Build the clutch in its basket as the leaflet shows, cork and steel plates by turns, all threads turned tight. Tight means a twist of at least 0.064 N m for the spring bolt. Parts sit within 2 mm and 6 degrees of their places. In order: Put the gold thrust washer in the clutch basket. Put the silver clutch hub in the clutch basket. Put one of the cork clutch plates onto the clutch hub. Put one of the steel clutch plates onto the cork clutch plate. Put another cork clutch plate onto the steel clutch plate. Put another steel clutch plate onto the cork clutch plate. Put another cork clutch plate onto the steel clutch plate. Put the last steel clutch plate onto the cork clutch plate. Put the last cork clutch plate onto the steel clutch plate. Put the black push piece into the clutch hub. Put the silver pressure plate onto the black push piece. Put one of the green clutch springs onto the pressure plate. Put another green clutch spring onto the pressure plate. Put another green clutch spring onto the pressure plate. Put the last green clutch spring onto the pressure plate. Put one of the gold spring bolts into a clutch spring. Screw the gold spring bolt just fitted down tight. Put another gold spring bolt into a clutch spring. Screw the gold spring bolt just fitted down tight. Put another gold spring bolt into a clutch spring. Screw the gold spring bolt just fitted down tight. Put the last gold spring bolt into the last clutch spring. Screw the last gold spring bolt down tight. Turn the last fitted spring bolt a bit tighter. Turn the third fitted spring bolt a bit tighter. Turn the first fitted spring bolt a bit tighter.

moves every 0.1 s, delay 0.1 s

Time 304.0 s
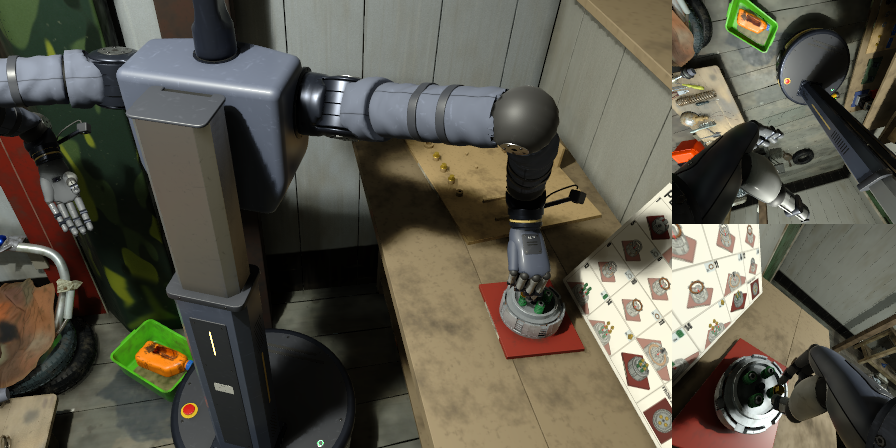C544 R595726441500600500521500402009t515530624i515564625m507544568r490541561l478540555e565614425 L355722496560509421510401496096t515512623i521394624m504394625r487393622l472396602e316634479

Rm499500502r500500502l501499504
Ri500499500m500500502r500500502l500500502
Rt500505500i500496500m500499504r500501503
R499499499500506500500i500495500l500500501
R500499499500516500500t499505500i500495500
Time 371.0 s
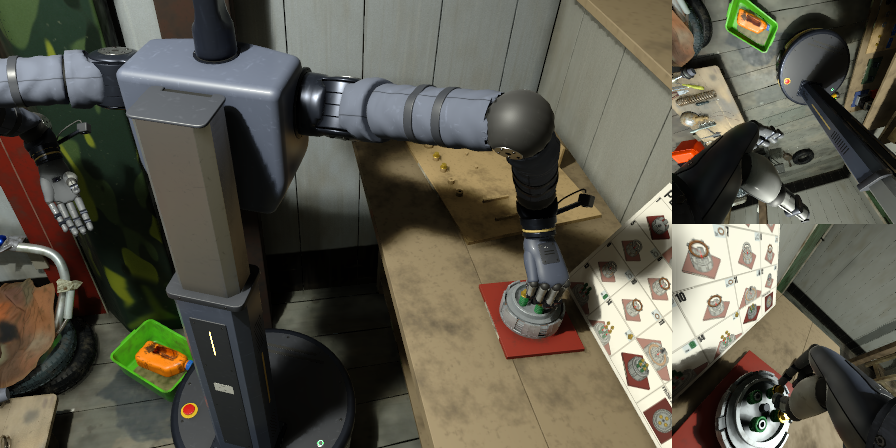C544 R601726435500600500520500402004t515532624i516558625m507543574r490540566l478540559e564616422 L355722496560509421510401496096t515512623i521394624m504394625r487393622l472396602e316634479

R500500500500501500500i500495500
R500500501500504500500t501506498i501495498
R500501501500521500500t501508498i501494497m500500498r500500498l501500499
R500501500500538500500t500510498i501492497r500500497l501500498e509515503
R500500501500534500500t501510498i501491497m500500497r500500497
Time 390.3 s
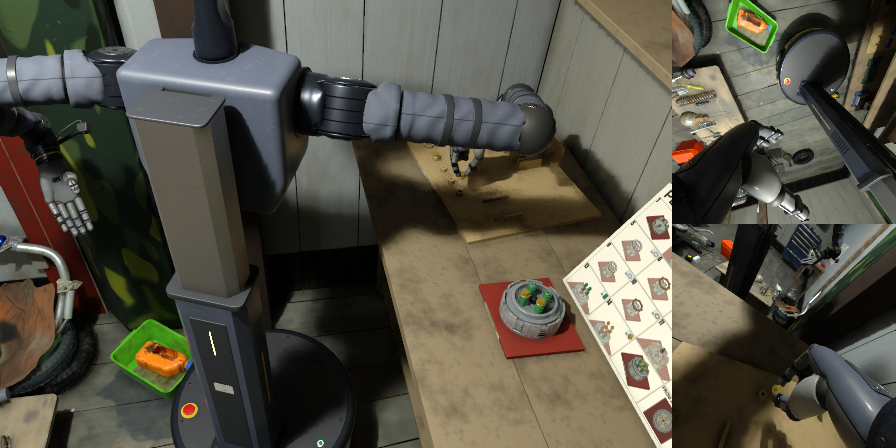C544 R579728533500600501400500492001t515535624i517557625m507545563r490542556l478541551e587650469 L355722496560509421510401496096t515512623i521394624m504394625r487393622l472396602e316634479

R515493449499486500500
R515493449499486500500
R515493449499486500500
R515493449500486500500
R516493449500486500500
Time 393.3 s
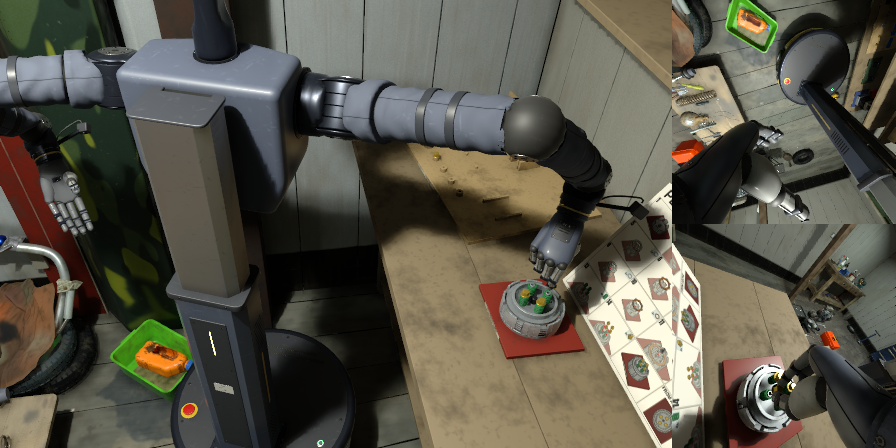C544 R606721442500600500443500418001t517534624i517557625m507545563r490543556l478542551e571622429 L355722496560509421510401496096t515512623i521394624m504394625r487393622l472396602e316634479

R500505501
R500503501
hold
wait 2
R500500499
R500501499
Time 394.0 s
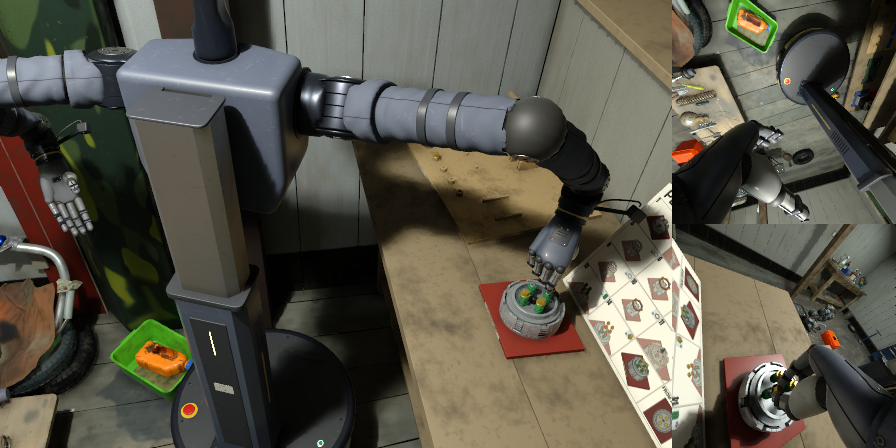C544 R606723442500600500443500418001t517534624i517557625m507545563r490543556l478542551e572623429 L355722496560509421510401496096t515512623i521394624m504394625r487393622l472396602e316634479

R500502500500500499500
R500503500t500511496
R500503500
R500503500
hold
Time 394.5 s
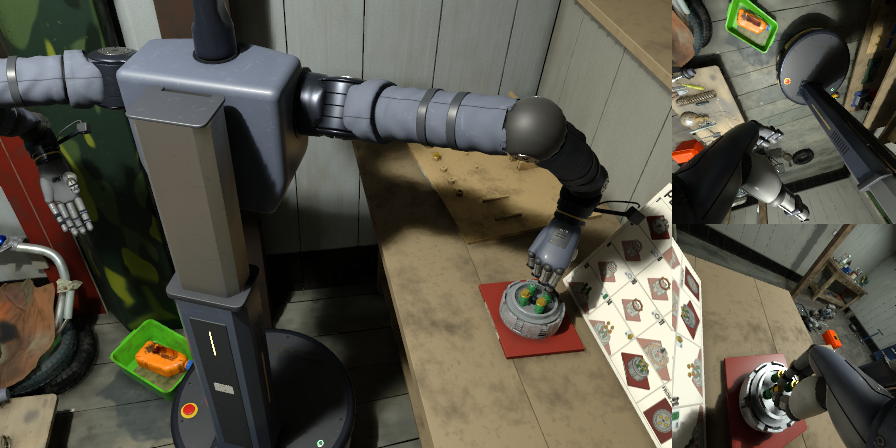C544 R606724442501600500443501418001t516535624i516557625m507545563r490543556l478542551e572623430 L355722496560509421510401496096t515512623i521394624m504394625r487393622l472396602e316634479

hold
hold
hold
hold
hold
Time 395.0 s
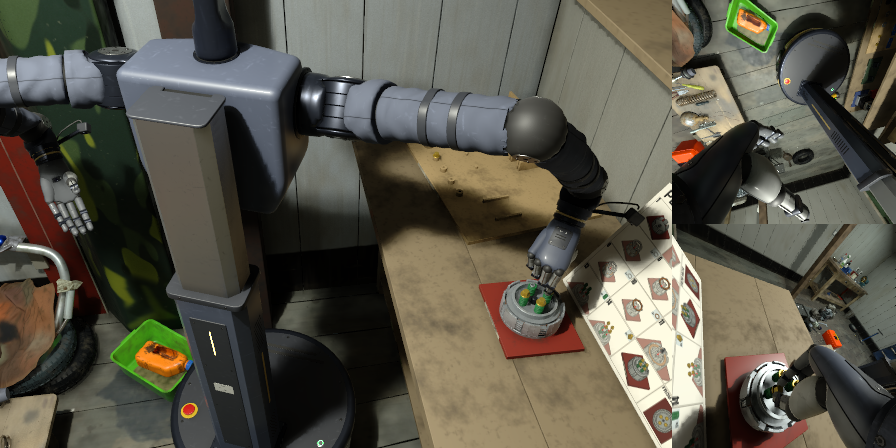C544 R606725442501600500443501418001t516534624i517556625m507545563r490543556l478542551e572623430 L355722496560509421510401496096t515512623i521394624m504394625r487393622l472396602e316634479

hold
R500500499
hold
R499499499
hold
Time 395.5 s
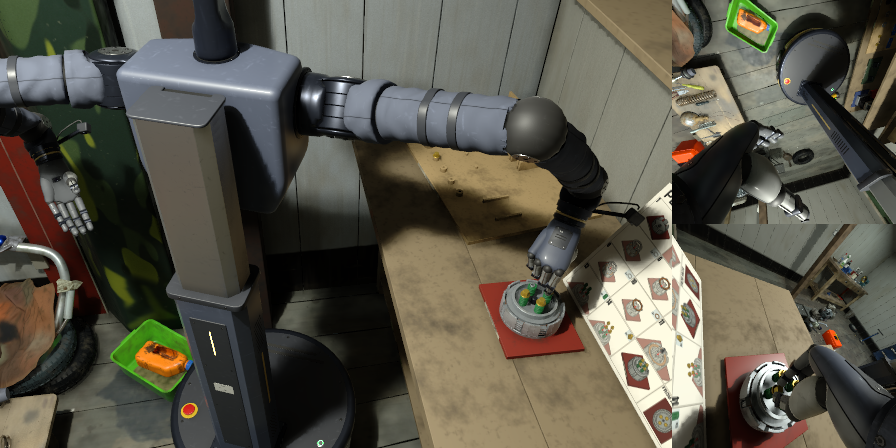C544 R606725442501600500443501418001t515534624i517556625m507545563r490543556l478542551e572623430 L355722496560509421510401496096t515512623i521394624m504394625r487393622l472396602e316634479

hold
R501502501
R501503501
R500502500500502500500t502511497
R500501500500507500500
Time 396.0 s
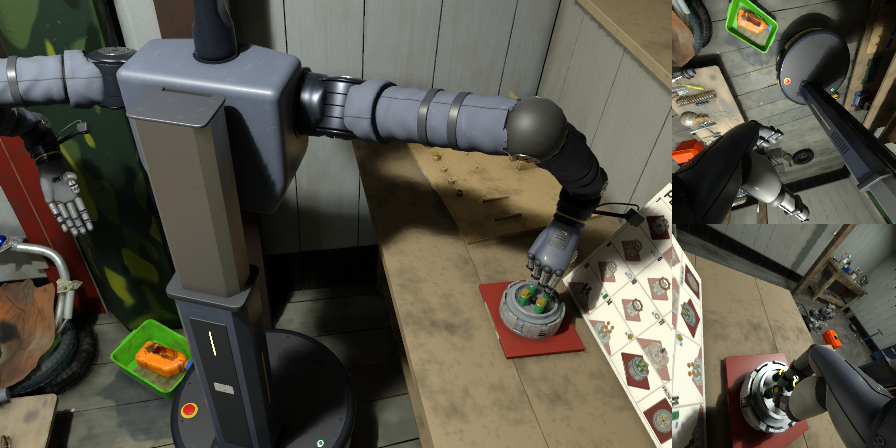C544 R606725442501600500442501419002t515534624i517556625m507545563r490543556l478542551e573624430 L355722496560509421510401496096t515512623i521394624m504394625r487393622l472396602e316634479

R500501500500523500500
R500501500500540500500e503511500
R500501500500548501500
R500501500501550500500t504513496i501491497
R500500500500550500500e497507493
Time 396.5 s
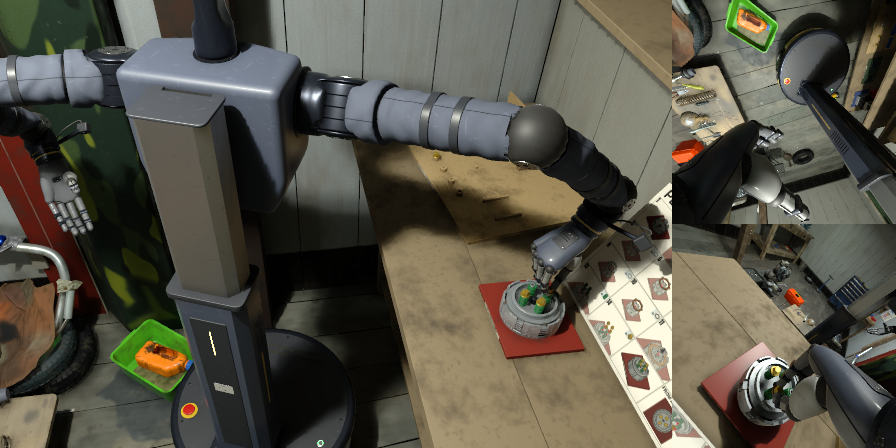C544 R606725442501600500403501477002t515534624i517555625m507545563r490543556l478542551e574627430 L355722496560509421510401497096t515512623i521394624m504394625r487393622l472396602e316634479

R501500499500550500500
R500501499501550500500
R500501499501550500500e485500480
R500500499500550500500
R500500498500550500500
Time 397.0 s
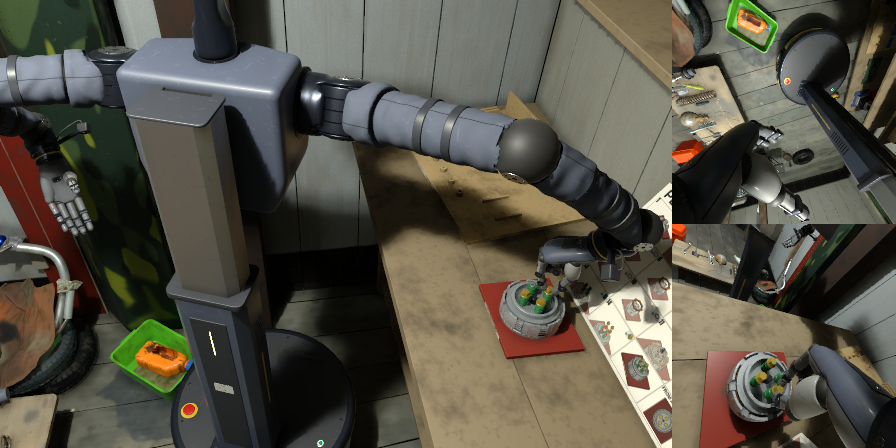C544 R606725443500600499425500566002t516534624i516556625m507545563r490543556l478542551e568628422 L355722496560509421510401496096t515512623i521394624m504394625r487393622l472396602e316634479

R499501498500549500500e475491475
R499501499500549499500
R499500499500550499500
R499500498500547500500
R499500498500529500500e481493487
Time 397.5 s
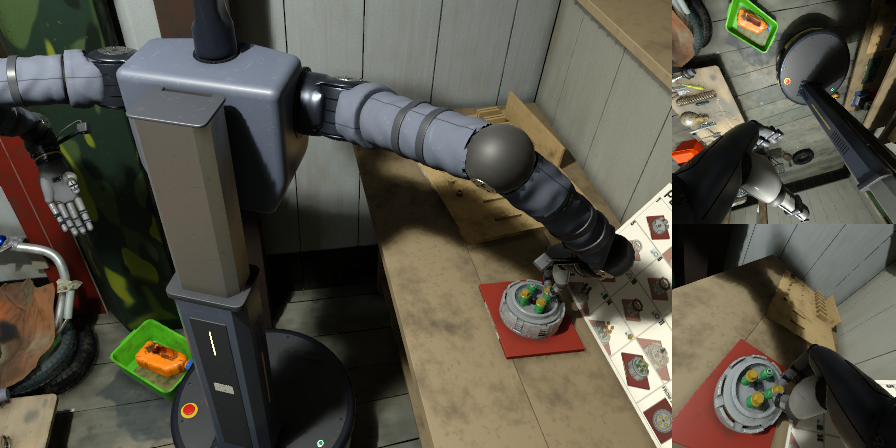C544 R607725442499600499508501600001t516535624i516557625m507545563r490543556l478542551e554621411 L355722496560509421510401496096t515512623i521394624m504394625r487393622l472396602e316634479

R498500499500510500500
R499501499t503510497i502489496
hold
Rt502508498i501491497
R498500499500499499500t500503499i500497499
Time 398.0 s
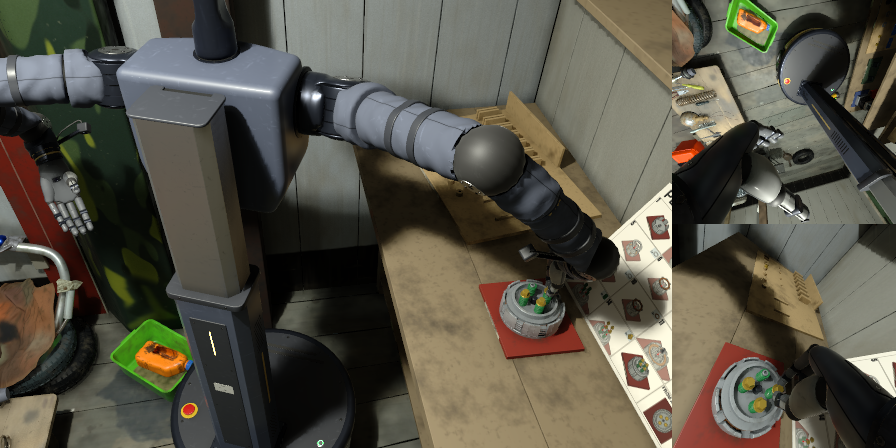C544 R607725442499600500517501599001t516535624i516557626m507545563r490543556l478542551e552621409 L355722496560509421510401497096t515512623i521394624m504394625r487393622l472396602e316634479

R498500499500495499500t500499500i500501500
R499500500500478500500t500498500i500502500
R499501500500460500500t500496500i500502500
R500501500499453500500t500496500i500503500
R501501501499452500500t500499500
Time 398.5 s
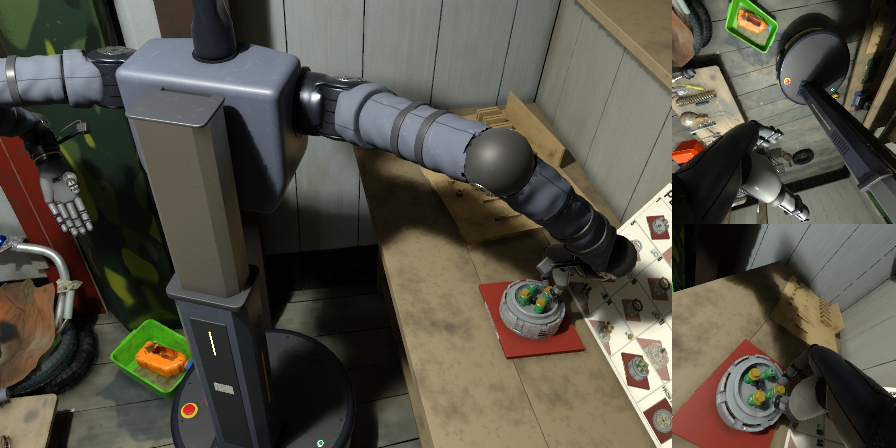C544 R606725442501600500466501594007t515531624i516561626m507545563r490543556l478542551e560625414 L355722496560509421510401496096t515512623i521394624m504394625r487393622l472396602e316634479

R500500501500452501500i499502500m500500501r500500501
R499500500500452501500t500500501i499502499m500501504r500499502l500500503e522508524
R499500500499452500500t500499500m500499507r500498506l501498505
R500500500499452500500m500498508r500499504l501497504
R500500500499452500500t500499500r500497504l501498504e512501516
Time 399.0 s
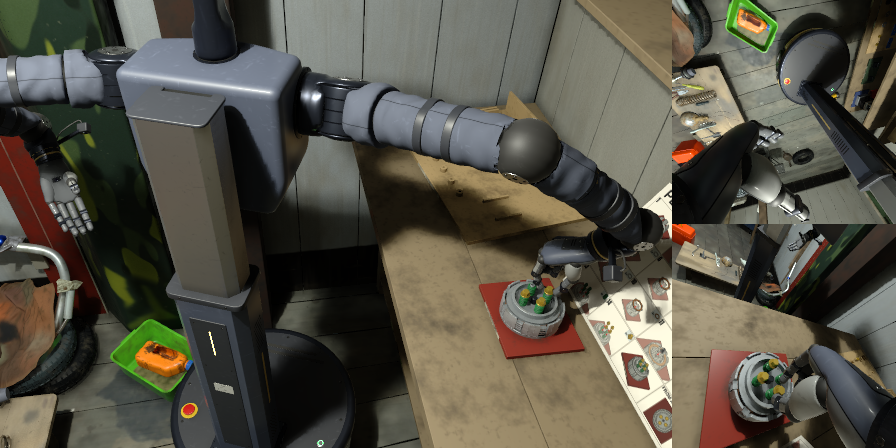C544 R606725442501600500405501530008t515531624i515564625m507544570r490541561l478540556e571629427 L355722496560509421510401496096t515512623i521394624m504394625r487393622l472396602e316634479

R500500500500452500500m499500502r500498503l501499503
R500500500500452500500m499500502r500499503l500500502
R500500500499452500500m500500502l500500502e502495505
R500500501499452500500m500500502r500501502
R500500500500453500500
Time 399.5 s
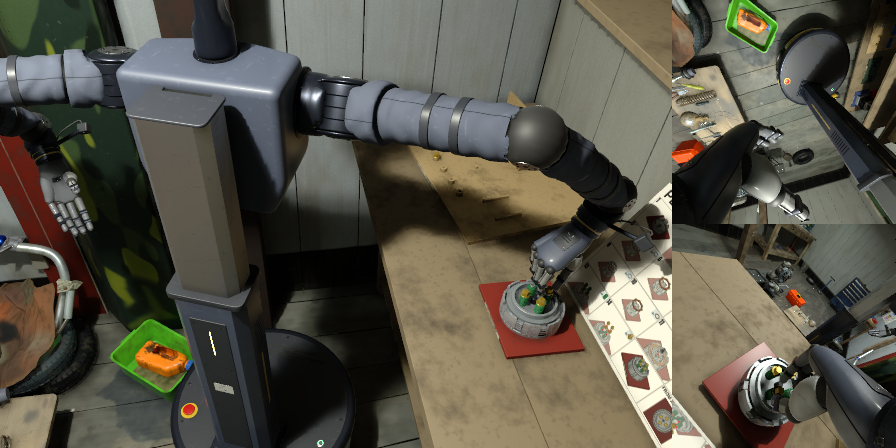C544 R606725442500600500414500449009t515530624i515565625m506543573r490539564l478539559e574627430 L355722496560509421510401496096t515512623i521394624m504394625r487393622l472396602e316634479

R500500500500453500500
R500500500500452499500e493488494
R500500500500452499500
R500499500500456500500
R500499500500474500500
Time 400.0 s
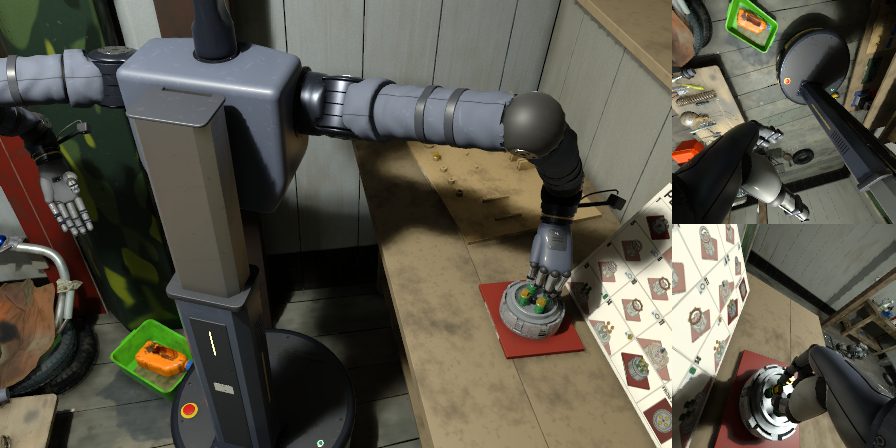C544 R606725442500600501489501401009t515530624i515564625m506543574r490540566l478539560e571620429 L355722496560509421510401496096t515512623i521394624m504394625r487393622l472396602e316634479

R500500501500492499500
hold
hold
hold
R500500499500500500500
R500500499500501500500t500505500i501497500
